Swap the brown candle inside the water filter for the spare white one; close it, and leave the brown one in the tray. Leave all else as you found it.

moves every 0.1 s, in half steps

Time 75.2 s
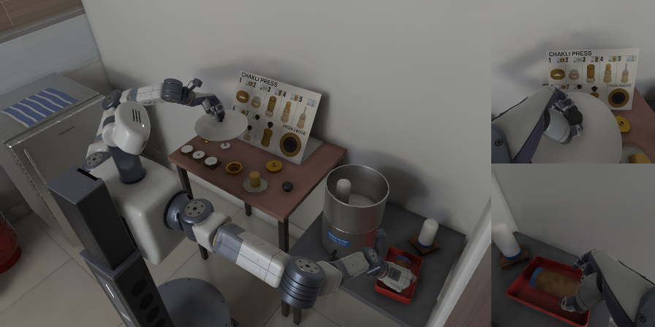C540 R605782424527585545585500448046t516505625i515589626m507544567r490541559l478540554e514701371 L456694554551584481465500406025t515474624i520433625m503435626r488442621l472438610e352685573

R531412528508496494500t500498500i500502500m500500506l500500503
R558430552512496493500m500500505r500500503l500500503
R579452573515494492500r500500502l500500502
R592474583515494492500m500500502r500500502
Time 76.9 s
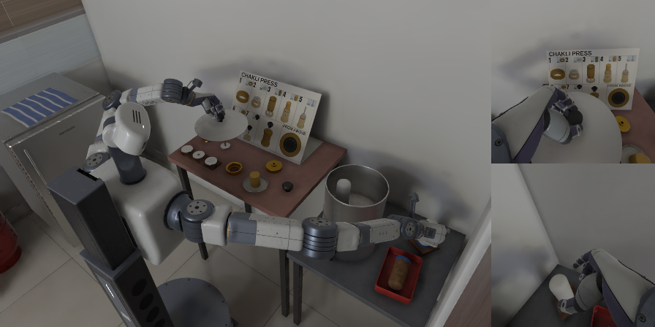C540 R640764457532570564590500456050t516503625i515591626m507544574r490541566l479540559e531704406 L456695554551584481465500406025t515474624i520433625m503435626r488442621l472438610e352685573

hold
Lt502475493m501508497r500500499
hold
hold
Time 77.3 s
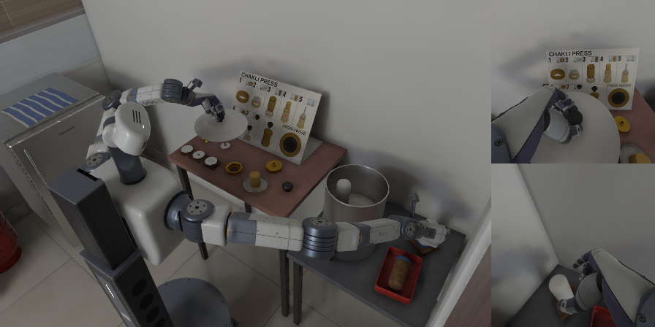C540 R640764456532570564590500455050t516503625i515591626m507544574r490541566l479540559e531704407 L456695555551584481465500406025t514474625i520434625m504435626r488442620l472438610e352685573

R506514514t500504500i500497500 Lt504474491m501509496r500498502
R516530530
R519536537i500497500
R518532532t500503500i500497500
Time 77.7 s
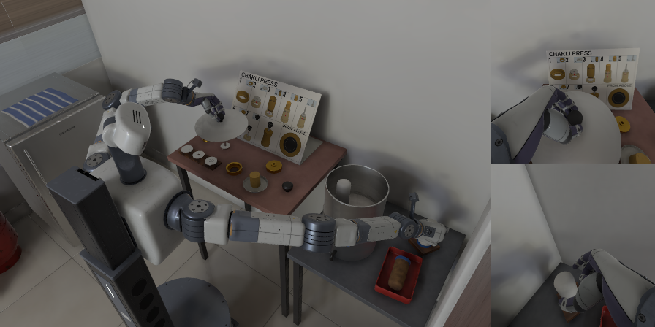C540 R643769461532570564590500456045t516506625i515588626m507544574r490541566l479540559e531709415 L456695555551584481465500406025t514474624i520434625m504435626r488442621l472438610e352685573

R514524523t500503500i500497500
R508520517t500503500i500497500
R504514509t500503500i500497500
R503508505t500503500i500497500 Lt505475492r500499500
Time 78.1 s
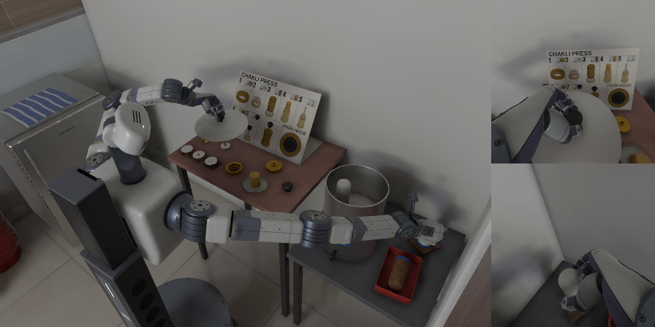C540 R645773465532570564590500455039t516510625i515584626m507544574r490541566l479540559e531717424 L456695555551584481465500406025t514474624i520434625m504435626r488442621l472438610e352685573

Rt500503500i500496500
Rt500503500
Rt500503500i500496500
Rt500503500i500495500
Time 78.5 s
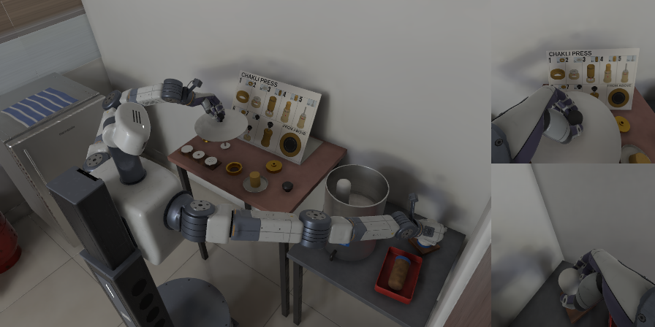C540 R645773465532570564590500455033t515514625i515579626m507544574r490541566l479540559e530718426 L456695554551584481465500406025t515474625i520434625m504435625r488442621l472438610e352685573

Rt500504500i500495500
Rt500504500i500494500
Rt500504500i500500499
Rt500501499i500497499
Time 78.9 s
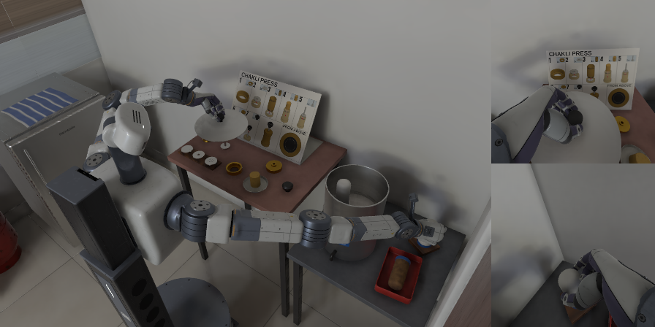C540 R645773465532570564590500455029t515517625i515577625m507544574r490541566l479540559e530718426 L456695554551584481465500406025t515474625i520434625m504435625r488442621l472438610e352685573

Rt500508499i501489498m500500499r500500498l500500499
Rt501516497i502480496m500500497r500500497l500500497
Rt501515498i502484497m500500498r500500498l500500498
Rt500505500i500496500m500500501r500500501l500500501
Rt500499500i500503500r500500502
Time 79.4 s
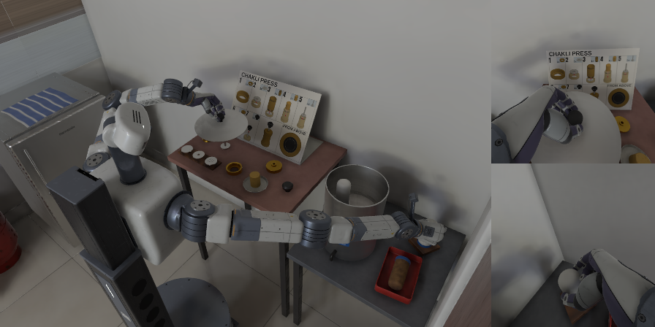C540 R645773465532570564590500455028t515517624i515575625m507544572r490540564l478540558e530718426 L456695555551584481465500406025t515474625i520434625m504435625r488442621l472438610e352685573

Rt500496500i500505500r500500502
Rt500494500i500506500
Rt500487500i500514500
Rt500490500
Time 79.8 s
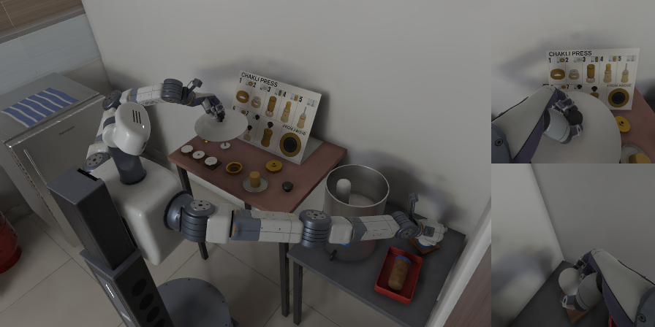C540 R645773465532570564590500455036t515512625i515581625m507544574r490540566l478540559e530718426 L456695555551584481465500406025t515474625i520434625m504435625r488442621l472438610e352685573

Ri500507500
Ri500501500
hold
R500496500
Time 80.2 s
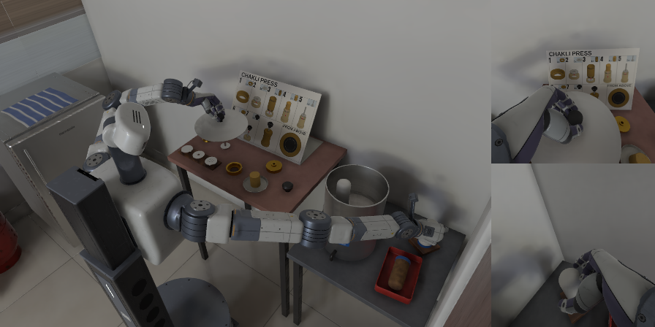C540 R645773465532570564590500455049t515504624i515591625m507544574r490540566l478540559e530718426 L456695554551584481465500406025t515474625i520434625m504435625r488442621l472438610e352685573

R496486493 Lm501508497r499499500
R491476481
R485466466
R480464463
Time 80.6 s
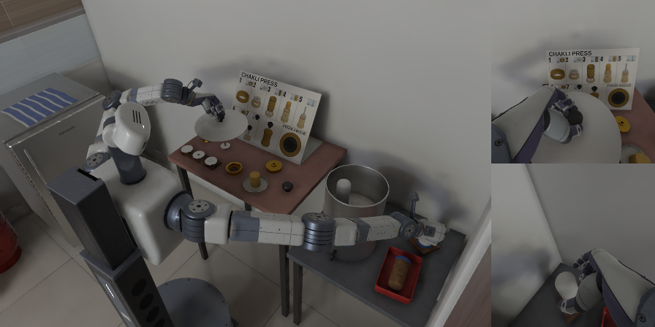C540 R643768461532570564589500455049t515503624i515591625m507544574r490540566l478540559e531710417 L456695554551584481465500406025t515474625i520434625m504435626r487442620l472438610e352685573

R480468467
R486476477e493466458
R493486490
hold
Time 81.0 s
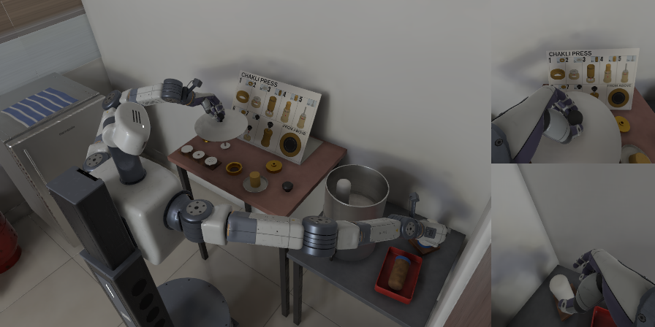C540 R640764457532570564590500455049t515503624i515591625m507544574r490540566l478540559e531703407 L456694554551584481465500406025t515474625i520434625m504435626r487442620l472438610e352685573

hold
R500500500
R501502502t500505500i500495500
R508514515
R516528530i500496500
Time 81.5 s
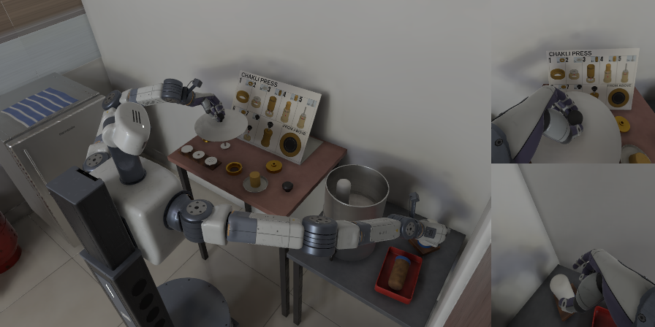C540 R641765458532570564590500455044t515507624i515587625m507544574r490540566l478540559e531704409 L456694554551584481465500406025t515474625i520434625m504435626r487442620l472438610e352685573

R519534535t500504500i500495500
R518532530t500504500
R514524523t500504500i500495500
R508520515t500504500i500495500
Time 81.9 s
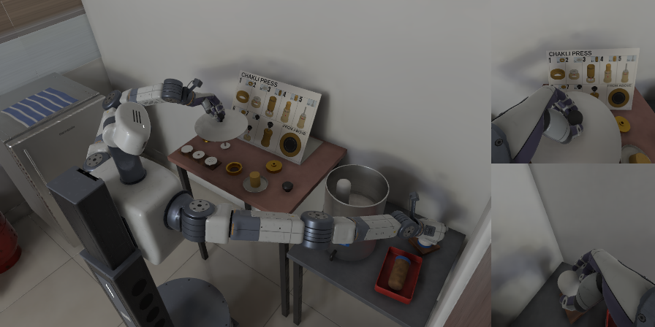C540 R645771464532569564590500456037t515511624i515582626m507544574r490540566l478540559e531714422 L456695555551584481465500406025t515474625i520434625m504435626r487442620l472438610e352685573

R506514508i500495500
R503508505t500503500i500495500
R501504502t500504500i500495500
Rt500504500i499500500
